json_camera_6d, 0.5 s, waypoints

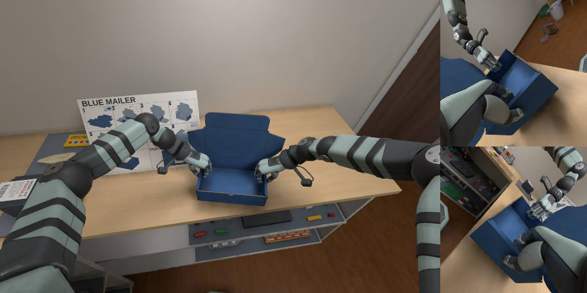R 154 121 715, -5 66 75, -99 -12 4, 5, tips 12 29 104, 17 46 105, 4 46 106, -11 47 102. L -67 103 731, 5 66 75, -100 -1 8, 5, tips 12 -29 104, 18 -47 105, 3 -47 106, -10 -48 102. Base. Head 6 49. Camera 1512, 0 -66 -75
{"right": {"position": [0.154, 0.121, 0.715], "rotation": [-0.120, 0.743, -0.659, -0.992, -0.121, 0.044], "gripper": 0.005, "thumb": [0.012, 0.029, 0.104], "index": [0.017, 0.046, 0.105], "middle": [0.004, 0.046, 0.106], "ring": [-0.011, 0.047, 0.102]}, "left": {"position": [-0.067, 0.103, 0.731], "rotation": [-0.061, 0.747, -0.662, -0.997, -0.014, 0.076], "gripper": 0.005, "thumb": [0.012, -0.029, 0.104], "index": [0.018, -0.047, 0.105], "middle": [0.003, -0.047, 0.106], "ring": [-0.010, -0.048, 0.102]}, "base": [0.000, 0.000, 0.000], "head": [0.105, 0.847]}

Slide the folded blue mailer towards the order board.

{"right": {"position": [0.154, 0.120, 0.716], "rotation": [-0.122, 0.742, -0.659, -0.991, -0.123, 0.045], "gripper": 0.000, "thumb": [0.014, 0.043, 0.100], "index": [0.017, 0.040, 0.103], "middle": [0.004, 0.039, 0.102], "ring": [-0.010, 0.044, 0.101]}, "left": {"position": [-0.068, 0.102, 0.731], "rotation": [-0.059, 0.747, -0.662, -0.997, -0.014, 0.074], "gripper": 0.000, "thumb": [0.014, -0.043, 0.100], "index": [0.017, -0.039, 0.102], "middle": [0.003, -0.042, 0.103], "ring": [-0.011, -0.045, 0.101]}, "base": [-0.005, 0.108, -0.091], "head": [0.105, 0.847]}
